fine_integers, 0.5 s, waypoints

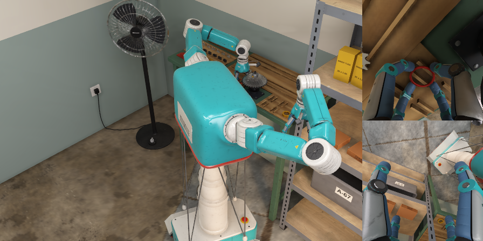R 254 -298 260, 0 0 -100, 0 100 0, 126, tips 0 -73 123, 72 0 123, 0 72 123, -72 0 123. L 356 422 16, 0 0 -100, 37 -93 0, 40, tips 0 26 123, 27 0 123, 0 -27 124, -27 0 123. Base. Camera -471 -1231 1263, 20 74 -64, 95 -31 -7
25388,-29846,26032,-7,-31390,-26,12610,0,-7258,12321,7243,0,12326,0,7238,12328,-7242,0,12326,35590,42198,1611,-30841,-5918,-35,3986,0,2580,12335,2690,0,12344,0,-2746,12353,-2652,0,12344,0,0,0

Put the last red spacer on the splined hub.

25369,-29850,26037,-7,-31402,-26,12610,0,-7253,12323,7235,0,12329,0,7235,12329,-7235,0,12329,35456,42934,3474,-30841,-5918,-36,2486,0,2166,12196,2149,0,12175,0,-2147,12196,-2114,0,12175,-19,1,0
